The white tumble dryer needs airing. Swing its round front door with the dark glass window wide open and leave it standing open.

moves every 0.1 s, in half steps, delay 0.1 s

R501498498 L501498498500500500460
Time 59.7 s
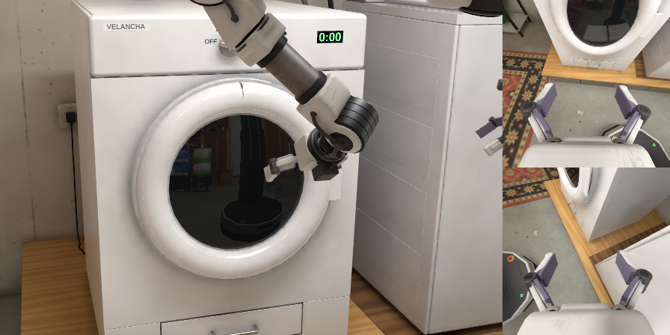C518 R639606642427565520512484598096e685494611 L519595538467559574592503539096e485505491

L493502523496498499460
L477508563488496495460
L467508596482492493460
R504502501 L467504609478488494460
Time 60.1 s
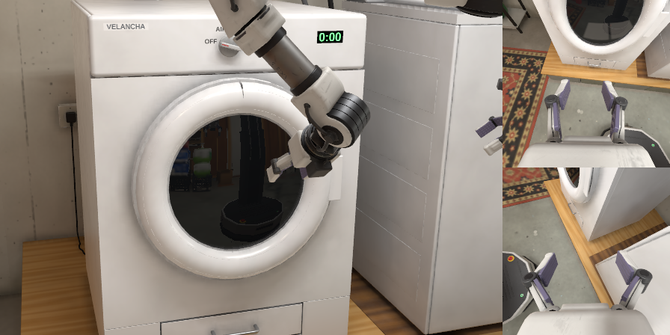C518 R639605641427565520512484598096e685494611 L516597546467563570592503540050e487501501

L475498608477486496460
L484494610477484496474
L495492610480480496500
L505492610481478497500
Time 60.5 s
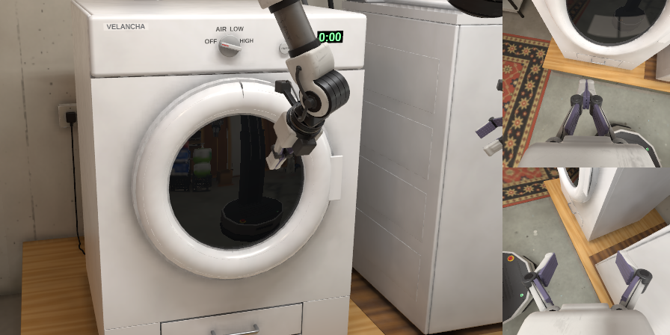C518 R639606642427565520512484598096e685494611 L511597569464574557587506548000e503484533

R501498498 L518494611483478496500
L531498611487478494500
L544500605491478492500
L554502600495480490500
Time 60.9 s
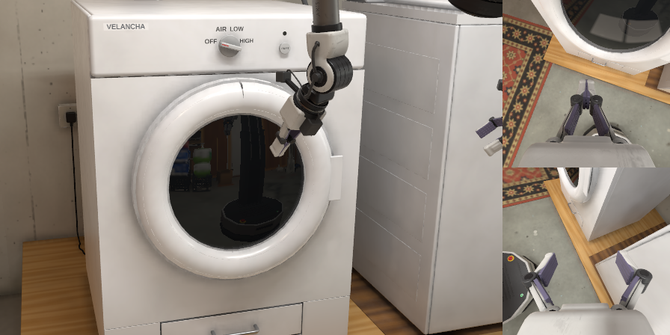C518 R639606642427565520512484598096e685494611 L515597591459580543579509560000e531475557

L562506593501480487500
L570510590503480484500
L575512584507482482500
L581514581511482481500
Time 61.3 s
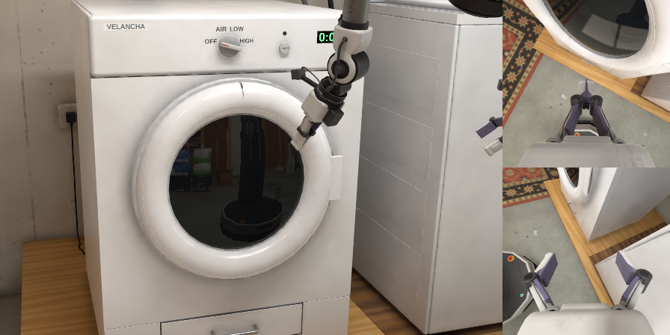C518 R639606642427565520512484598096e685494611 L528599611460584537570502571000e555477567

L583516575514482481500
L585516573516482479500
L586518569516482479500
L589516569518482479500
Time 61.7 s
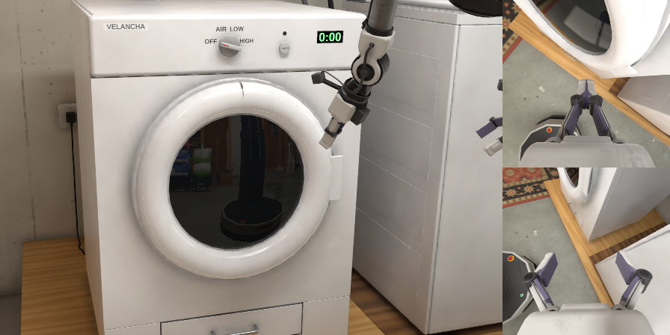C518 R639606642427565520512484598096e685494611 L546602627467586539559486580000e570483572

L588516563518484479500
L585514558518484479500
L562512541513488485500
L527506518507494492500
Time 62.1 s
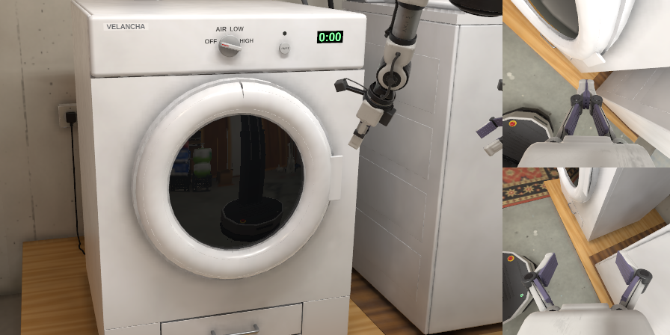C518 R640606642427565520512484598096e685494611 L564606640474585545546469583000e582491574

hold
hold
hold
hold
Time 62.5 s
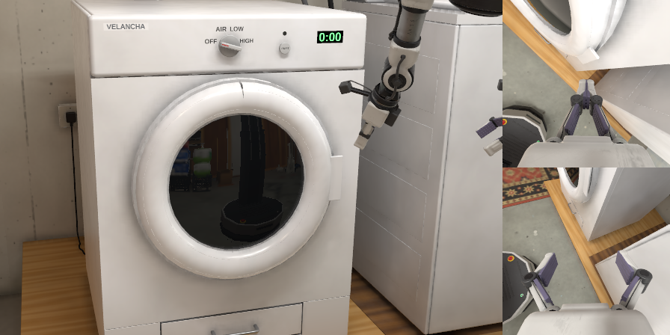C518 R639606642427565520512484598096e685494611 L566606642475585546544467584000e584493574

L496500499
L495510527507498504500
L491522559513494506500
L487530573516492509500
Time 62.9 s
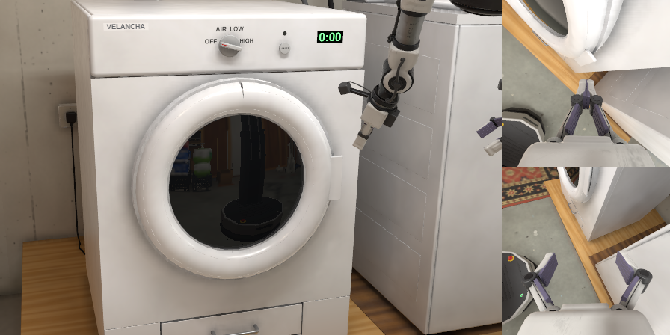C518 R640606642427565520512484598096e685494611 L566608646473583548544466583000e583495574

L484530573516492509500
L483528562515492507500
L480526551513492506500
L477526536510494506500
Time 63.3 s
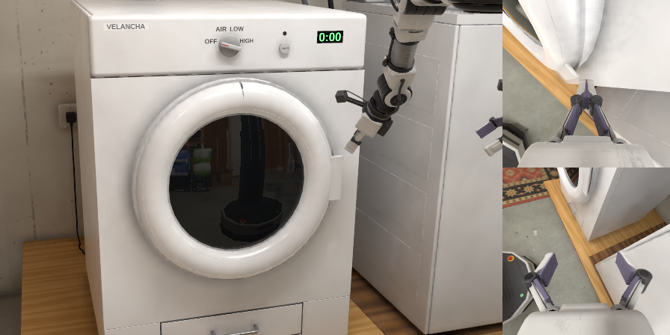C518 R639606642427565520512484598096e685494611 L563614660466577554541460582000e580514575

L475526523509496505500
L480520511
L483516501504498501500
L492512485499496502500
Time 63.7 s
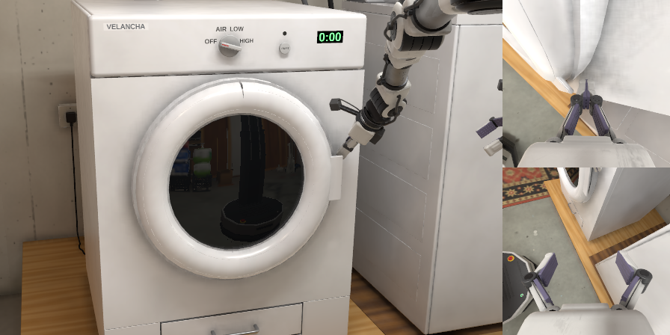C518 R640606642427565520512484598096e685494611 L559619666463574556539458582000e578530572

L502512467492496503500
L512512447482498503500
L517516425475498502500
L519516405470498501500
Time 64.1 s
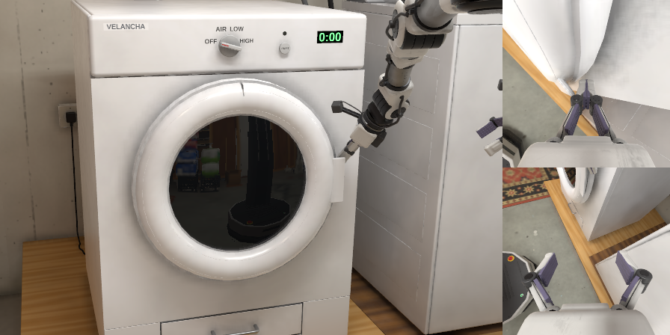C518 R640606642427565520512484598096e685494611 L559621662461576551539463585000e579529572

L517510393467502501500
L513502384467506498500
L510498376470510495500
L501496371473512495500
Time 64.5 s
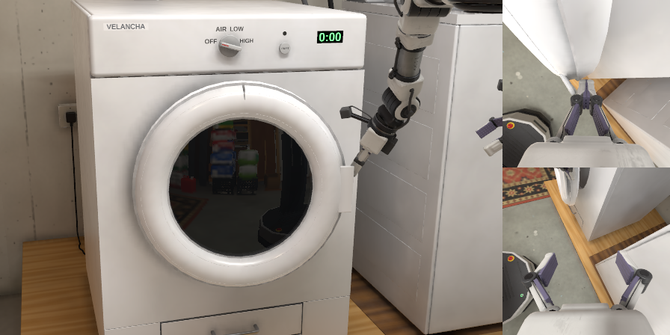C518 R639606642427565520512484598096e685494611 L563624640462586533541484590000e582514575

L494496370471516496500
L487496372472518499500
L484498375475518502500
L482498384475518505500
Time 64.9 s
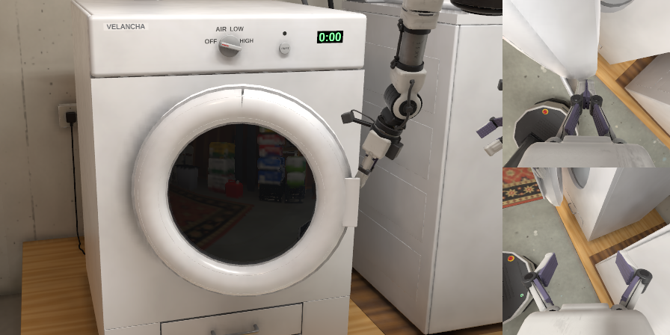C518 R640606642427565520512484598096e685494611 L562623615467592522551498586000e583501575

L480498401479516506500
L484498436486510504500
hold
hold
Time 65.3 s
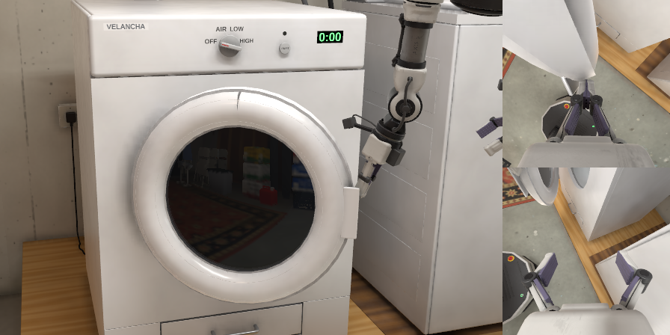C518 R640606642427565520512484598096e685494611 L560623600466593515559509580000e583496574

hold
L510496528508494494500
L521494558515488489500
L508486568518482494500
